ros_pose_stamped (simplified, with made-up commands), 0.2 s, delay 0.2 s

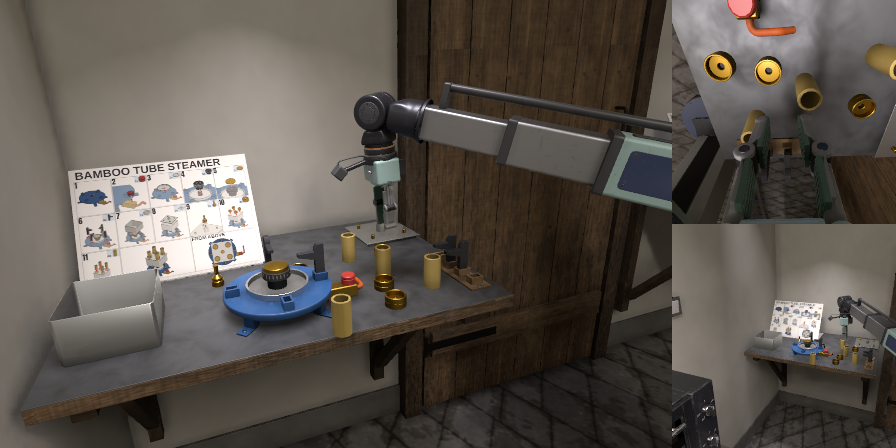R 519 -507 150, -8 0 -100, 0 -100 0, 28. Base. Camera 891 293 430, -29 -90 -31, -95 32 -5
pose: {position: {x: 0.5192, y: -0.5074, z: 0.1499}, orientation: {x: -0.999, y: -0.001, z: 0.041, w: 0.001}}
gripper: {position: 0.0278}
base: {forward: 0.0000, left: 0.0000, turn_left: 0.000}

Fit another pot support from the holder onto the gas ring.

pose: {position: {x: 0.4040, y: -0.5092, z: 0.1451}, orientation: {x: -1.000, y: -0.001, z: 0.010, w: -0.002}}
base: {forward: -0.0001, left: 0.0000, turn_left: 0.000}
